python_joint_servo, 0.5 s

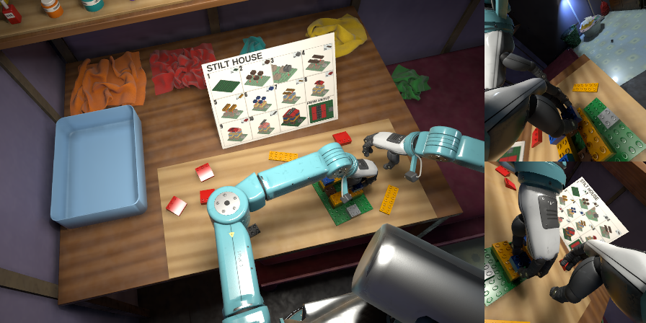R joints 91 60 -76 120 68 -64 32, 518 -201 923, 0 0 -100, 86 50 0, 47, tips 15 16 124, 23 78 125, 6 78 125. L joints 96 6 -90 86 85 -52 0, 472 -133 880, -1 1 -100, -17 99 1, 25, tips 15 -27 124, 24 -67 125, 6 -67 125. Torso joints 217. Base. Camera 114 217 1851, 46 -4 -89, -20 -98 -7
right.servo_j([1.591, 1.052, -1.331, 2.092, 1.196, -1.117, 0.560])
right.gripper.move(0.047)
right.move_thumb(0.015, 0.016, 0.124)
right.move_index(0.023, 0.078, 0.125)
right.move_middle(0.006, 0.078, 0.125)
left.servo_j([1.682, 0.097, -1.575, 1.500, 1.478, -0.911, 0.004])
left.gripper.move(0.025)
left.move_thumb(0.015, -0.027, 0.124)
left.move_index(0.024, -0.067, 0.125)
left.move_middle(0.006, -0.067, 0.125)
torso.move(0.217)
base.move(0.000, 0.000, 0.000)

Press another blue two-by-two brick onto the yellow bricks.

right.servo_j([1.586, 1.049, -1.334, 2.092, 1.189, -1.115, 0.564])
right.move_index(0.023, 0.077, 0.125)
left.servo_j([1.664, 0.082, -1.581, 1.481, 1.473, -0.901, -0.018])
left.gripper.move(0.010)
left.move_thumb(0.019, -0.064, 0.107)
left.move_index(0.021, -0.048, 0.119)
left.move_middle(0.005, -0.047, 0.117)
